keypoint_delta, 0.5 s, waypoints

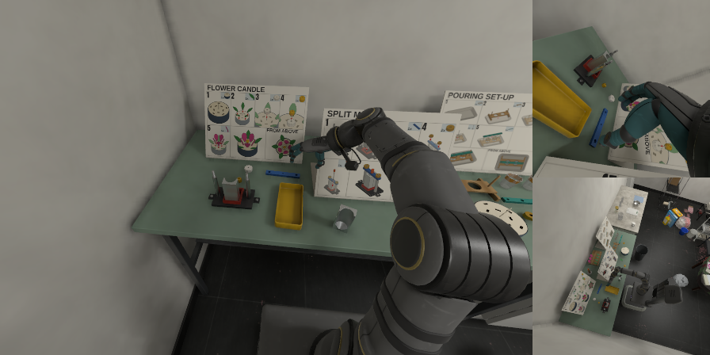R 120 396 481, -8 96 28, -95 -16 28, 67, tips 12 0 104, 20 79 105, 5 79 105. Base. Camera 553, 0 69 72, 100 0 0

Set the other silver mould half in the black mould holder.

R634484449519495485535509506t500500500i500500500m500501500 B500500500
